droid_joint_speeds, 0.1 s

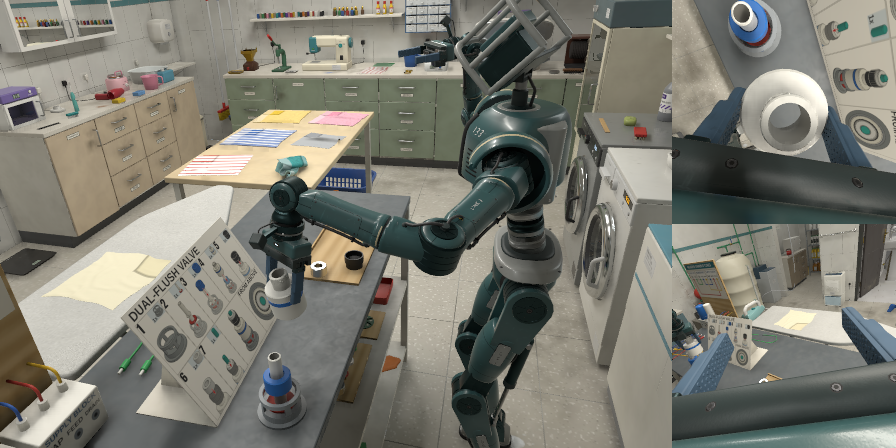R joints 41 67 30 135 -84 74 22, 339 -267 572, 83 55 -7, 55 -84 3, 110. L joints 72 68 -57 81 -110 100 64, 489 520 234, 11 17 -98, 84 -54 0, 74. Torso joints 479. Base. Camera 125 1288 817, 26 -85 -46, -96 -27 -6

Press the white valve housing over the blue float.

[0.00, -0.01, 0.00, 0.00, 0.00, 0.00, -0.01, 0.00, -0.16, 0.36, 0.01, -0.12, -0.16, -0.57, -0.69, 0.41, 0.000, 0.000, 0.000, 0.00]
